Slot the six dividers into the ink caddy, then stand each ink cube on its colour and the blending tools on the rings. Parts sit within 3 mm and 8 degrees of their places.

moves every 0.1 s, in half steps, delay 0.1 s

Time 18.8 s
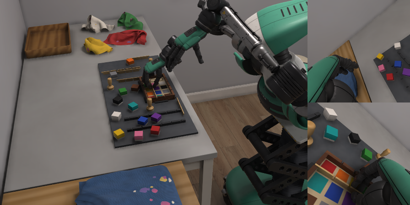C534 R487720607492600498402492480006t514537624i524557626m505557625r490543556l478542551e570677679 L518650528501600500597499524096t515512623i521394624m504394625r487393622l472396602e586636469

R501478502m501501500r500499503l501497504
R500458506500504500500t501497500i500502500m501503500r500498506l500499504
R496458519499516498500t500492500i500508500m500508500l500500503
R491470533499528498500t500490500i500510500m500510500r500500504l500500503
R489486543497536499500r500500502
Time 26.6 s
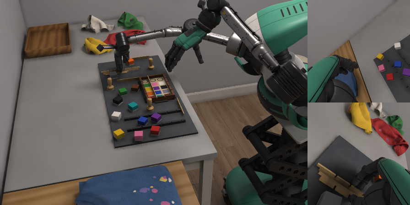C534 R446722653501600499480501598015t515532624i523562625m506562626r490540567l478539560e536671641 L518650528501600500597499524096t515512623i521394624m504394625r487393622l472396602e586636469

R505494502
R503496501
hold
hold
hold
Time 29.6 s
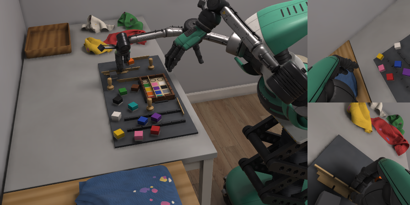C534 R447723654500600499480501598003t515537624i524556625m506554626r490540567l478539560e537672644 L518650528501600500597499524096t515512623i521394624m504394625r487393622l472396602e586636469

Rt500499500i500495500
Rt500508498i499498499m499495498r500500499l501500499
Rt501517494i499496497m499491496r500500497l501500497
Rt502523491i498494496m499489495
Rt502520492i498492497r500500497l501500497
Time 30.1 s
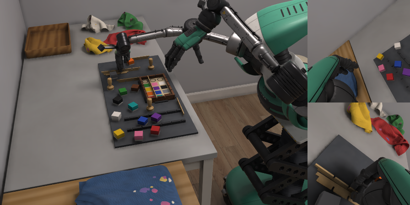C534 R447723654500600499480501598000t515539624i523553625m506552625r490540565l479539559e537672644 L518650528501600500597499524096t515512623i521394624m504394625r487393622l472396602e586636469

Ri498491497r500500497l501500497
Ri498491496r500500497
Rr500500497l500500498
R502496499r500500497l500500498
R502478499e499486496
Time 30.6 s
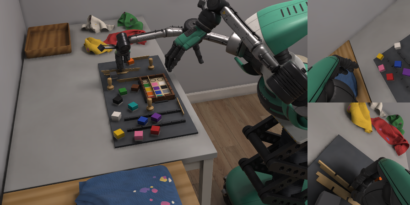C534 R447723654500600499480501598000t515540624i523553625m506552625r490540561l479539555e537672644 L518650528501600500597499524096t515512623i521394624m504394625r487393622l472396602e586636469

R502454499r500501497l500501498e502476495
R507428495500494500500e510470505
R515414488500486500500e518464519
R526424479500476500500e534464538
R535450474500468500500r499501499l500501499
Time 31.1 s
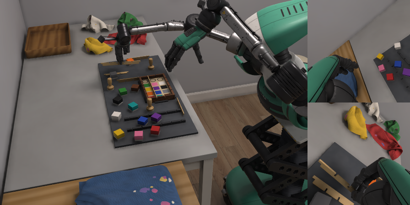C534 R448709652500600499475501597000t515540624i523554625m506552625r490541557l479540552e539665646 L518650528501600500597499524096t515512623i521394624m504394625r487393622l472396602e586636469

R537472469501462502500
R538492466500462500500
R538498464500462500500i499492497m499489494r500502499l500501500
R538500464500462500500
R538500466500462500500
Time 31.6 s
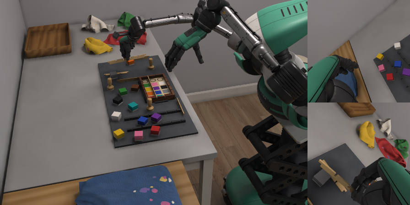C534 R458702644499600499445500584000t515540624i523554625m506551625r490542556l478541551e550663660 L518650528501600500597499524096t515512623i521394624m504394625r487393622l472396602e586636469

R538498466498462501500
R538500466500462500500
R538500466501462502500
R538498466501462502500
R538498466500462500500t501518493e531510525
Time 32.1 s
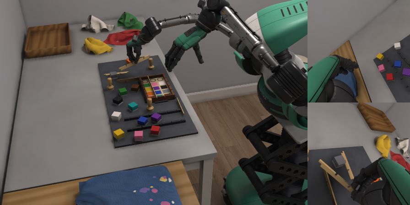C534 R468702635497600500420498560000t515540624i524554625m505551625r490543556l478542551e558667670 L518650528501600500597499524096t515512623i521394624m504394625r487393622l472396602e586636469

R538500466500462500500
R538500466500462500500
R538500466500462500500
R536498467500462500500
R538498466500462500500
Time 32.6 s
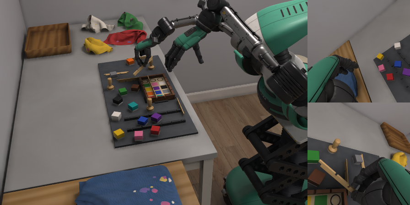C534 R478702626496600500404496528000t515540624i524554625m505551625r490543556l478542551e566671676 L518650528501600500597499524096t515512623i521394624m504394625r487393622l472396602e586636469

R538498466500462500500
R538498466500462500500
R538500466501462502500
R538502466501462502500
R536506467500464500500
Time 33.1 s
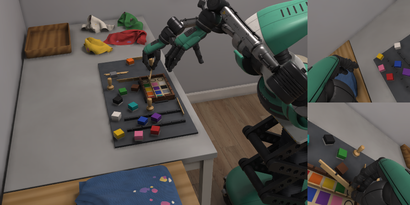C534 R488702617494600499400494494000t515540624i524554625m505551625r490543556l478542551e572676679 L518650528501600500597499524096t515512623i521394624m504394625r487393622l472396602e586636469

R533528470500468500500t500518493
R529552474500472500500
R518560485498482501500
R506550493
R502528499
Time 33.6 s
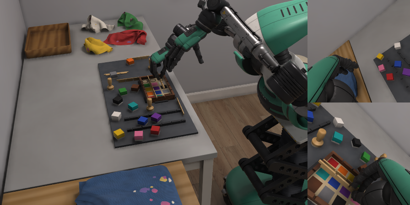C534 R496710610494600498406493468000t515540624i524554625m505551625r490543556l478542551e576680682 L518650528501600500597499524096t515512623i521394624m504394625r487393622l472396602e586636469

hold
hold
hold
R500504500504500500500
R500510500510500503500i497491496m501488493
R502514499
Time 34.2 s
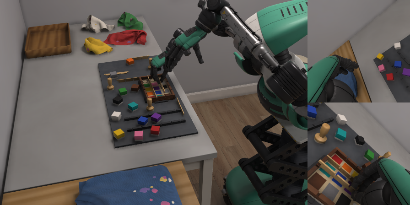C534 R496714609493600499406493467000t515540624i524554625m505551625r490543556l478542551e577681682 L518650528501600500597499524096t515512623i521394624m504394625r487393622l472396602e586636469

R502512499t499518493m499489494
R500508500i499492497m497491495
R500506500
hold
R501504497
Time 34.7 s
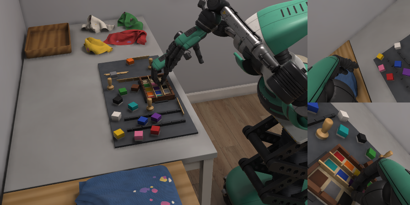C534 R496717609492600502406493467000t516539624i523553625m508551625r490543556l478542551e577681682 L518650528501600500597499524096t515512623i521394624m504394625r487393622l472396602e586636469

R501504497
R499504498
R500504500497500499500
R501506502496500500500
R501506502
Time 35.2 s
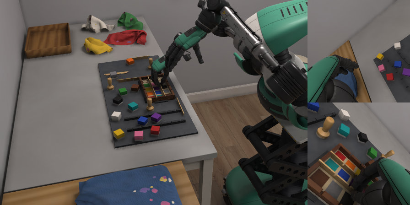C534 R496718609493600502406494467000t515539624i523553625m508551625r490543556l478542551e577681682 L518650528501600500597499524096t515512623i521394624m504394625r487393622l472396602e586636469

R501506502i498493497m497490494
hold
hold
Rt500518493m500488493
hold
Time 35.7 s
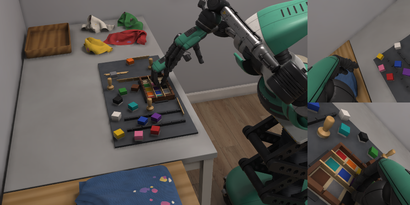C534 R496719609493600500406493467000t514540624i523553625m504551625r490543556l478542551e577682682 L518650527501600500597499524096t515512623i521394624m504394625r487393622l472396602e586636469

Rt500514495i499494498m502490494
Rt500505498i500498499m503496498
R500500500t500499500i500501500m501501500
R500500500i500501500m499501500
Rt499498500i500502500m499502500
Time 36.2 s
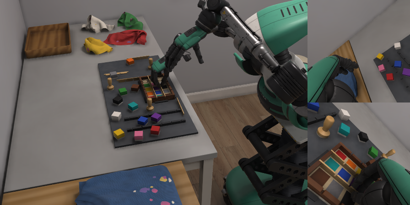C534 R496719609493600500406493467000t515538624i523554625m504552625r490543556l478542551e577682682 L518650528501600500597499524096t515512623i521394624m504394625r487393622l472396602e586636469

Rt500498500i500502500m500502500
Rt500495500i500506500m500507500r500499501l500499501
R500498500m501508500r500499502l500500503
Ri501504500m502506500r500498506l500499504
Rr500499504l501497504
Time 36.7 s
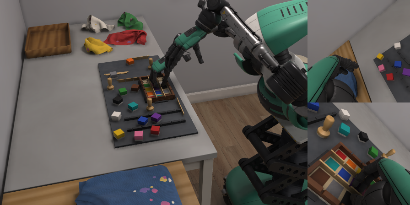C534 R496720609493600500406493467012t515533624i523560625m504560625r490542557l478541553e577682682 L518650528501600500597499524096t515512623i521394624m504394625r487393622l472396602e586636469

Rm502501500l501498505
R500492500r500498503
R500480500r500498503
R503468501r500499503l501500502
R503462501
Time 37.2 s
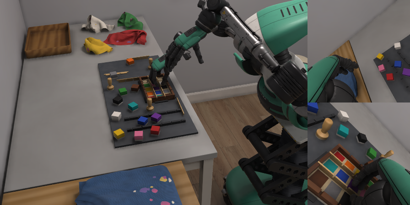C534 R496717609493600500406493467014t515532624i524561625m506561625r490539564l478539559e577682682 L518650528501600500597499524096t515512623i521394624m504394625r487393622l472396602e586636469

R500468500r500501501
Rr500501501
Rr500501501
hold
Rr500500501
Rt500498500i500503501
Rt500489502i499514503m499493494
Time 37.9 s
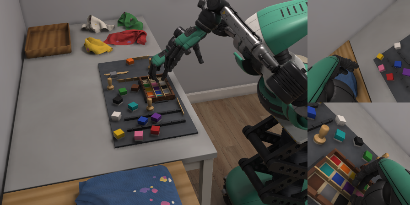C534 R496712609493600500406493467014t515532624i524561625m506561625r490540566l479539560e576681682 L518650528501600500597499524096t515512623i521394624m504394625r487393622l472396602e586636469

Rt500474502i499528503m499482476
Rt501466500i496535499m500483461
Rt501468497i493529496m501492464
Rt500479496m501500476
Ri496507498m501500488
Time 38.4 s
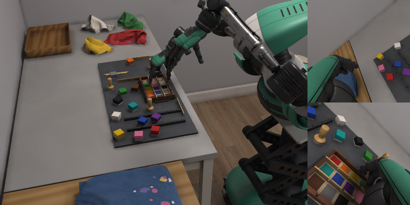C534 R496712609493600500406493467058t515498626i520599626m506543586r490540566l479539560e576681682 L518650528501600500597499524096t515512623i521394624m504394625r487393622l472396602e586636469

Ri498502499
Rm500500498
R497498503499504498500t500510501i499496501
R491498510497512499500t500516501i499491501
R483500517498522501500t500515498i500488501
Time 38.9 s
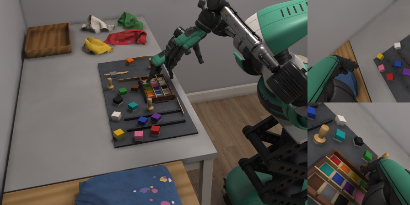C534 R496712610493600500406493467070t515488623i515603624m506543575r490540566l479539560e576681682 L518650528501600500597499524096t515512623i521394624m504394625r487393622l472396602e586636469

R475500525500528500500t500512492i500493499
R470500527499534498500t501513484
R467500530499536498500t501510486i500495490e480484493
R467498530500538500500t501510491i501489483e481482490
R467498532500538500500t501511496i501489484e480482488
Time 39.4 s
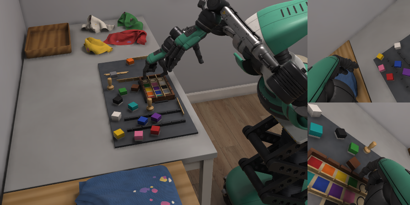C534 R489712616495600500400495494036t516514610i515588624m506544575r490540566l479539560e573679680 L518650528501600500597499524096t515512623i521394624m504394625r487393622l472396602e586636469

R467502532499538498500t500507499i501491491e478482487 Le496508500
R467502530499538498500t500505499i501490497
R467498530500538500500t500498499i500498499
R467496530500538500500t500501499i500499499m500500499r500500499l500500499
R467498532500538500500t500496500i500498500r499500500l500500499
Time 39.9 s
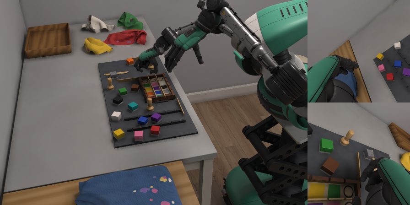C534 R481713623496600500403496525018t517524606i517571608m506544575r490540566l479539560e567674677 L518650527501600500597499524096t515512623i521394624m504394625r487393622l472396602e586636469

R467500532500538500500t500503500i500495500r499500500l500500499
R467500530500538500500t500501500i500500501r500500501l500500501
R467498530498538501500t501505499i501497499m500500499r500500499l500500499
R467500530499538498500t500500501i500498500m500500501r501500500l500500501e473480474
R467500532499536498500t500499500m500500501l501500500e469478469
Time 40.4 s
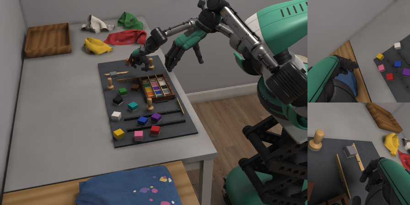C534 R471712632497600500420498560016t517525606i517570608m506544573r490540566l479539559e559670671 L518650528501600500597499524096t515512623i521394624m504394625r487393622l472396602e586636469

R467498532500536500500t500504499i500495499m500500498r500501498l501500499
R467498532500538500500t500501500i500499500m500500501r499500500l501500500
R467498530500538500500t501504499i501496499m500500499r500500499l500500499
R467498530500538500500t500499501i499502501m500500501r500500501l500500501
R467500530500538500500r500500501
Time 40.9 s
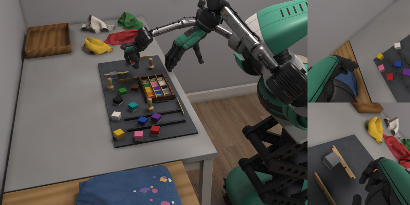C534 R462713641499600500445500583011t517528606i518565607m506543574r490540565l479539559e551666663 L518650528501600500597499524096t515512623i521394624m504394625r487393622l472396602e586636469

R467500530500538500500m500500501
R469500531500536500500i500501500
R468502529500534500500
R474512523500528500500
R483528513500518500500e479510467
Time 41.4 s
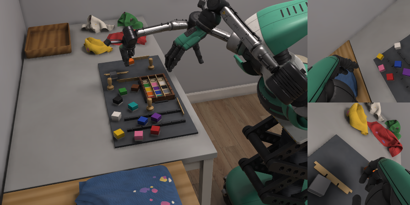C534 R453713649500600499476501597013t517527606i517567608m506543574r490540566l479539560e541666650 L518650528501600500597499524096t515512623i521394624m504394625r487393622l472396602e586636469

R494530507e489510487
Re497504499
R501502502
hold
R500500500500502500500
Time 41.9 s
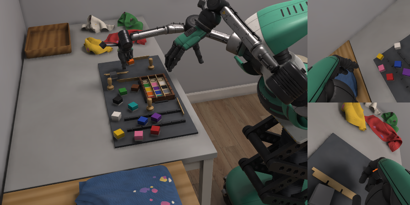C534 R451718651500600499484501599013t517527606i517567608m506543574r490540566l479539560e539668646 L518650528501600500597499524096t515512623i521394624m504394625r487393622l472396602e586636469

hold
R502500499500500500500
R502498499
hold
hold
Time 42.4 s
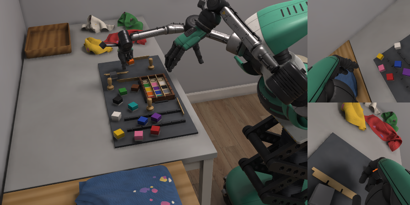C534 R451719651500600499485501599013t517527606i517567608m506543574r490540566l479539560e538668646 L518650528501600500597499524096t515512623i521394624m504394625r487393622l472396602e586636468

R499516498
R501534497500498500500
R502538499
R500532500
R500524500
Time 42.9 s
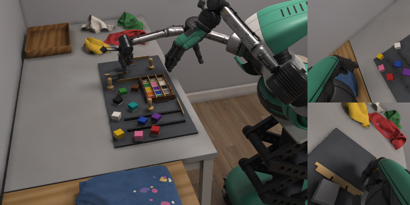C534 R451725650500600499484501599013t517527606i517567608m506543574r490540566l479539560e538670647 L518650528501600500597499524096t515512623i521394624m504394625r487393622l472396602e586636468

R502518499
R500510500
hold
hold
Rt500503500i500497500
Rt501505500i501495500
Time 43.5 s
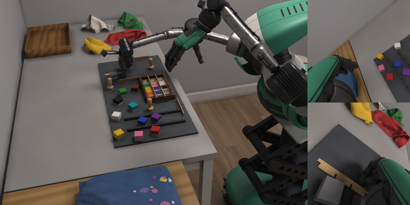C534 R451728650500600499484501599013t517527606i517567608m506543574r490540566l479539560e538672647 L518650528501600500597499524096t515512623i521394624m504394625r487393622l472396602e586636469

hold
Rt500503500i500495500
Ri500495500
Rt500501500i501495500
Rt500502500i501495500
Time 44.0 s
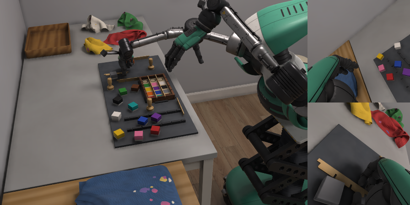C534 R451728650500600499484501599005t517532607i518560608m506543574r490540566l479539560e538672647 L518650528501600500597499524096t515512623i521394624m504394625r487393622l472396602e586636469

Rt500499499i500499499
Rt500502498i500497498m500500499r500500499l500500499
Rt501504497i501496497m500500497r500500497l500500497
Ri501496498l501500497
Rt500505498i501495498m500500497r500500497
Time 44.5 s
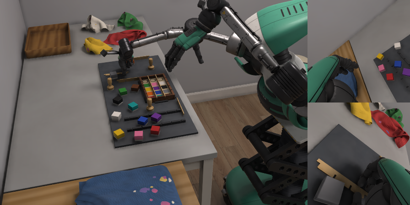C534 R451728650500600499484501599004t517532606i518559608m506543574r490540565l479539559e538672647 L518650528501600500597499524096t515512623i521394624m504394625r487393622l472396602e586636468

Rm500500497r500500497l501501497
Rm500500497
Ri501494497m500500497r500500497l500500498
Rm500500497r500501497l500500498
R503494501
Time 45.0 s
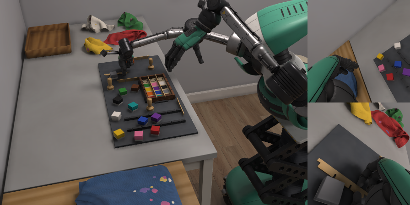C534 R451728650500600499484501599004t518533607i519559609m506544568r490540560l479540554e538672647 L518650528501600500597499524096t515512623i521394624m504394625r487393622l472396602e586636469

R503490501m500500497r500501498l500501498
R500484500
R500480500
R500478500m500501498r499501499l500501499
R500476500
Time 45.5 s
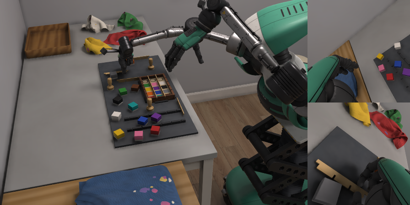C534 R451725650500600499484501599004t518533607i519559608m506544564r490541557l479541552e538671647 L518650528501600500597499524096t515512623i521394624m504394625r487393622l472396602e586636469

R500474500
R502474499m500501500r500501499e501486497
R502482499e501486497
hold
hold
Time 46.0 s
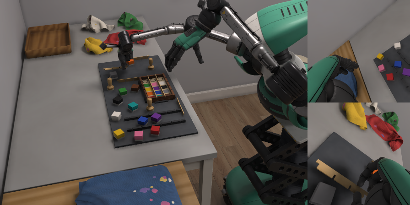C534 R451719650500600499484501599004t518533607i519559608m506545563r490542556l478542551e539668646 L518650528501600500597499524096t515512623i521394624m504394625r487393622l472396602e586636469

hold
hold
Lr500502500
Li501500500m501500500r500520501l501508504
Li502500500r501552487l503537506
Li502500500m502500500r502562457l507561486
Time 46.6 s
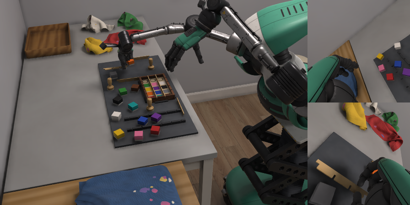C534 R451719650500600499484501599004t518533607i519559608m506545563r490542556l478542551e539668646 L518650528501600500597499524096t515512623i522395624m505394625r488407623l472401605e586636469

Lr502541447l506553460
Ll504526456
Lr501501488l500503474
Lr500500498l500500492
R500496500 Lt500498501i501506501m500503500r500500497l501499495
